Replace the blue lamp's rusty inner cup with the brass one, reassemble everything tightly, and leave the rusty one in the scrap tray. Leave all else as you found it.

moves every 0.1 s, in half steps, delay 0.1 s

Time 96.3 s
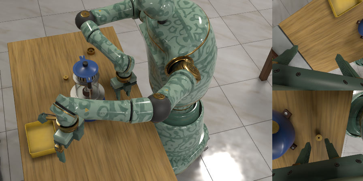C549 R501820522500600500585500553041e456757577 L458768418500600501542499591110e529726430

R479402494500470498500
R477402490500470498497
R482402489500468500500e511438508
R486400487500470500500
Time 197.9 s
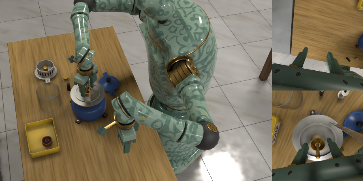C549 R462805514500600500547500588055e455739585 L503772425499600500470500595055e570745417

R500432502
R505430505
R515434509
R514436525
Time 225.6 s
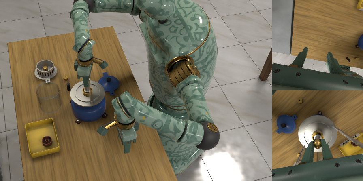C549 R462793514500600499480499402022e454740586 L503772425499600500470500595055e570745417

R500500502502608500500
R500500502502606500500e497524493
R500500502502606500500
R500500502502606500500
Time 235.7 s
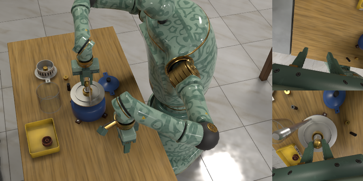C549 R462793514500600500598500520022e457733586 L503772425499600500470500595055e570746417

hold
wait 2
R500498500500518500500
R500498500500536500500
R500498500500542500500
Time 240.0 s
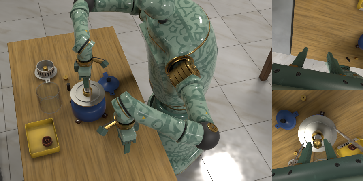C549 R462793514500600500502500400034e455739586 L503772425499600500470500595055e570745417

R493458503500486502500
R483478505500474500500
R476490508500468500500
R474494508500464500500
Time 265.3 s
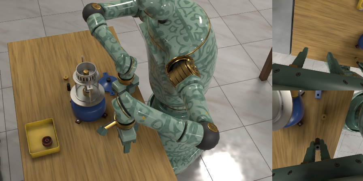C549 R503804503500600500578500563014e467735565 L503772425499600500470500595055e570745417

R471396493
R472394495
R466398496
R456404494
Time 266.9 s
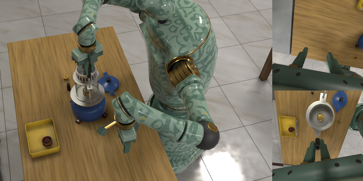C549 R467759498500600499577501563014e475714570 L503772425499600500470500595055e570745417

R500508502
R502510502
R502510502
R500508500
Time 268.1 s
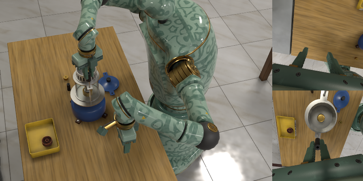C549 R467765498500600499577501563014e472717570 L503772425499600500470500595055e570745417

hold
R502518502
R502538502
R500540500
R502532500
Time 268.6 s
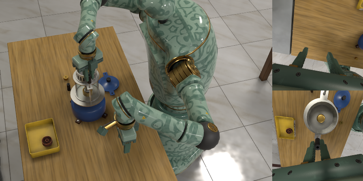C549 R467769498500600499577501563014e471719571 L503772425499600500470500595055e570745417

R502524500502500500500
R500518500
hold
R502500502
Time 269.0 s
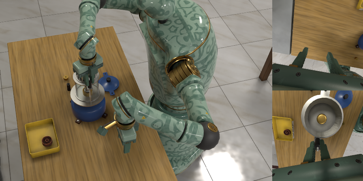C549 R467775498500600500577500563014e469722570 L503772425499600500470500595055e570745417

R502500502
hold
R500500500500500500514
hold
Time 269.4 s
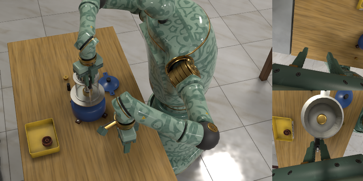C549 R467775498500600500577500563014e469722571 L503772425499600500470500595055e570745417

hold
hold
R502494500
R502474500
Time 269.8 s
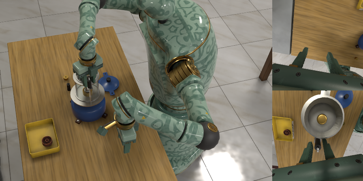C549 R467775498500600500577500563028e469722570 L503772425499600500470500595055e570745417

R502452502
R499444506500502500500
R492448513
R469460535500506500500
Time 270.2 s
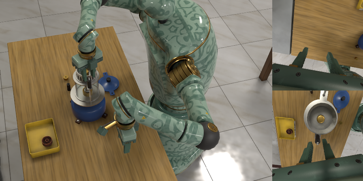C549 R466766499500600500578500563028e472718571 L503772425499600500470500595055e570745417

R446472559500510500500
R434484573500512500500
R431496577500512500500
R431510575500512500500e464512565
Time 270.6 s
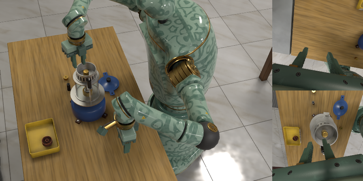C549 R454761512500600500582500557028e468714581 L503772425499600500470500595055e570745417

R432524571500512500505
R437544566500512500500
R446560559502512500500
R460576552502512500500
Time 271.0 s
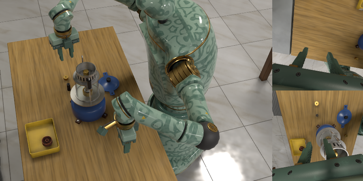C549 R439768527500600499587500549033e460718595 L503772425499600500470500595055e570745417

R472586542500512500500
R483594536500512500500
R492596531500510500500
R501596529500510500500
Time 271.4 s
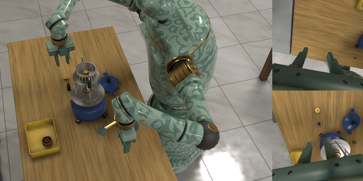C549 R434788536500600500591500541033e454728605 L503772425499600500470500595055e570745417

R505598527502512500500
R506600523502512500500
R507596518500512500500
R504582513500510502500
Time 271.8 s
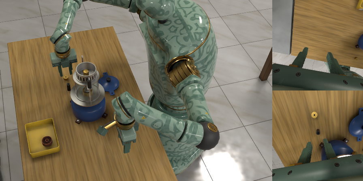C549 R434811541500600501595500532033e451741610 L503772425499600500470500595055e570745417

R503562507500508502500
R502534502
hold
hold
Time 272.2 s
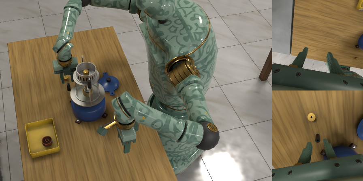C549 R435822542500600500596500528033e449749611 L503772425499600500470500595055e570745417

hold
hold
R502512500
R502528500
R500536500
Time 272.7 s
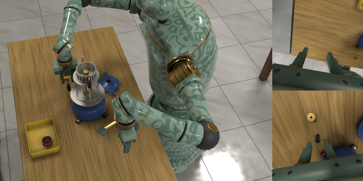C549 R435824542500600500596500528033e449749611 L503772425499600500470500595055e570745417

R500536500
R502528500
R502518500
R502508500
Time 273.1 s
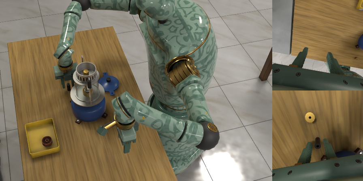C549 R435831542500600500596500528033e449754610 L503772425499600500470500595055e570745417

hold
hold
R500500500500500500467
hold
hold
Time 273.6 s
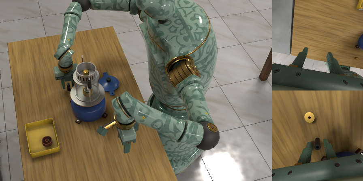C549 R435832542500600500596500528021e449755610 L503772425499600500470500595055e570745417

hold
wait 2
R502470498500498500500
R503440496500496500500
R502416498500492500500
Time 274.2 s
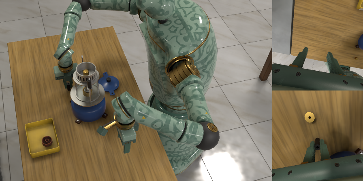C549 R435830542500600500596500528014e449753610 L503772425499600500470500595055e570745417

R498402502500488498500
R497396506500486498500
R496396509500486500500
R498396512500486500500
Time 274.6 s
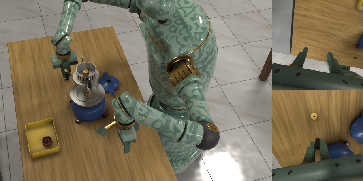C549 R434809542500600500593500536014e450741612 L503772425499600500470500595055e570745417

R500396512500486500500
R507396507500486500500
R514398503500488498500
R523398494500488498500
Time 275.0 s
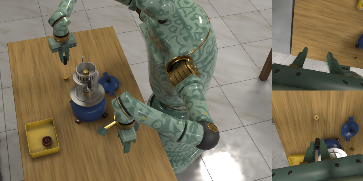C549 R435783545500600500588500547014e456725615 L503772425499600500470500595055e570745417

R535406484500486500500
R548414472500486500500
R558426462500486500500
R566446451500486500500
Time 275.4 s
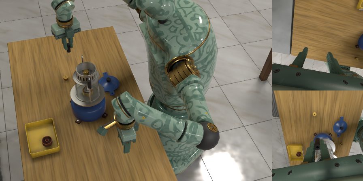C549 R442765541500600500583500555014e460716612 L503772425499600500470500595055e570745417

R569466447500488500500
R550492460500492500500
R529510477
R512510492
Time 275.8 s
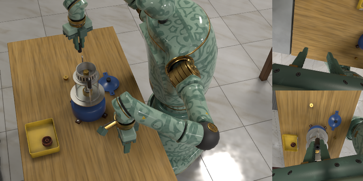C549 R455758531500600500578500562014e464711603 L503772425499600500470500595055e570745417

R504504499500498500500
hold
hold
hold
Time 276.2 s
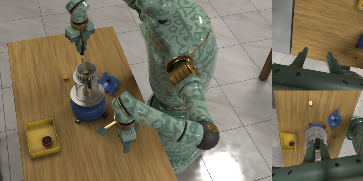C549 R457759530500600500578500563014e463712602 L503772425499600500470500595055e570745417

R500504502
R500508502
R500510500
R502510500
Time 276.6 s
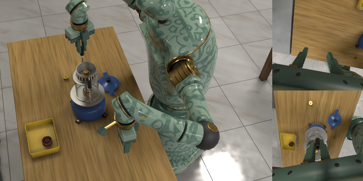C549 R457760530500600500577500563014e463712602 L503772425499600500470500595055e570745417

R502508500
R500508502
R500510502
R502510500
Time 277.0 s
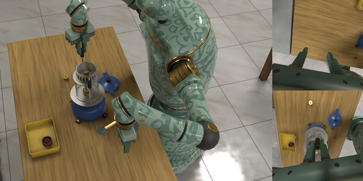C549 R457762530500600500578500563014e462713602 L503772425499600500470500595055e570745417

R502510500
R502508500
hold
R500500502
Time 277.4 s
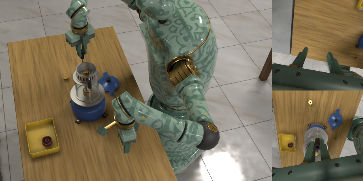C549 R457765530500600500578500563014e461715602 L503772425499600500470500595055e570745417

hold
hold
R502518500
R502538500
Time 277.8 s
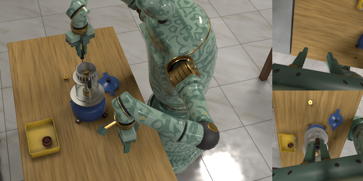C549 R457765530500600500578500563014e461715602 L503772425499600500470500595055e570745417

R500540500
R500532500
R502526500
R502518502
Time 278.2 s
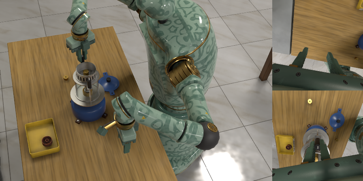C549 R457773530500600500578500563014e459719602 L503772425499600500470500595055e570745417

hold
hold
hold
R500502500500500500514
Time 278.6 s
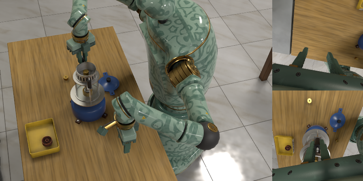C549 R457775530500600500578500563014e458720603 L503772425499600500470500595055e570745417

hold
hold
hold
R502494500
R502472500
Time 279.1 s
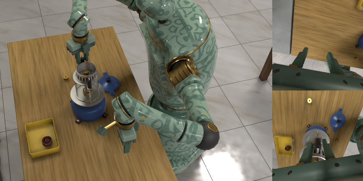C549 R457776530500600500578500563028e458720603 L503772425499600500470500595055e570745417

R502450502
R505442505500498500500
R514448513500494498500
R536464535500486500500
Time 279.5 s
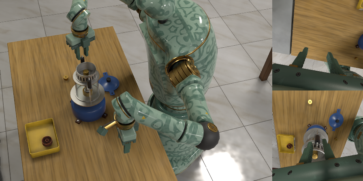C549 R457767530500600500577500564028e460716603 L503772425499600500470500595055e570745417

R559486557500476500500
R562524560500472500500
R552560548500472500509
R541586534500472498500
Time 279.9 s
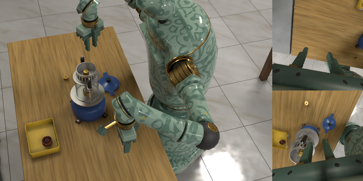C549 R467765540499600500566501575028e461714613 L503772425499600500470500595055e570745417

R532596524500472498500
R527600521502470498500
R523600518500470500500
R523598516500472500500
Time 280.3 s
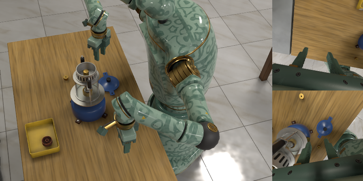C549 R475785546500600500548500588037e456724616 L503772425499600500470500595055e570745417

R527596519500472500500
R528596523500472500500
R526594525500472500500
R519578518500478500500
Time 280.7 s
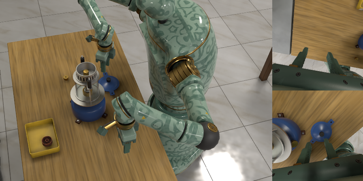C549 R480808551500600500527500596037e452736615 L503772425499600500470500595055e570745417

R512560510500482500500
R507532505
R502508502
hold
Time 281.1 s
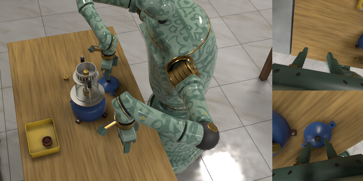C549 R483821553500600500514500599037e450743614 L503772425499600500470500595055e570745417

hold
R500518500500498500500
R500538500
R500538500
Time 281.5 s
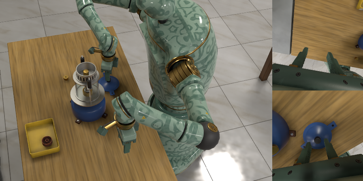C549 R483824553500600500513500599037e450744613 L503772425499600500470500595055e570745417

R500530500
R502514500
R502504502
hold
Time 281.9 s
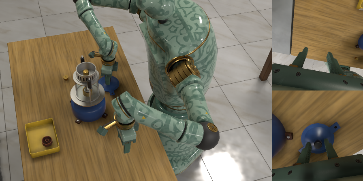C549 R483830553500600500513500599037e449749612 L503772425499600500470500595055e570745417

R500498500500500500463
hold
hold
hold
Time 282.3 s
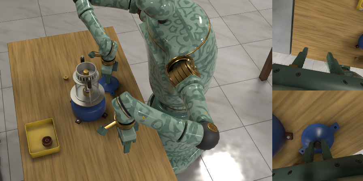C549 R483830553500600500513500599021e449749612 L503772425499600500470500595055e570745417

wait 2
R500470500
R500436500
R497410495
R494396491
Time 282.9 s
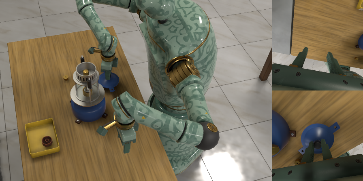C549 R483821553500600500513500599021e450744613 L503772425499600500470500595055e570745417

R492390488
R492392488
R492390488
R492390486498500500500
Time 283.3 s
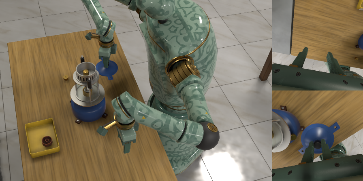C549 R481797551500600500513500599021e454730617 L503772425499600500470500595055e570745417

R495392485
R495394485
R492396478
R489396470
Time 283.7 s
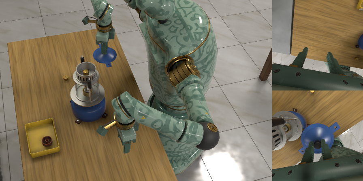C549 R479773547500600500513500599021e459718618 L503772425499600500470500595055e570745417

R482408454
R475422438
R463450422
R455476413
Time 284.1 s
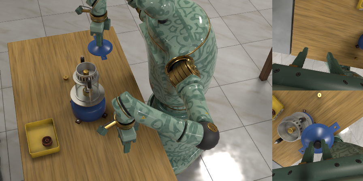C549 R474754536501600500513500599021e466708609 L503772425499600500470500595055e570745417

R447498409
R449516413
R464528441
R479530468
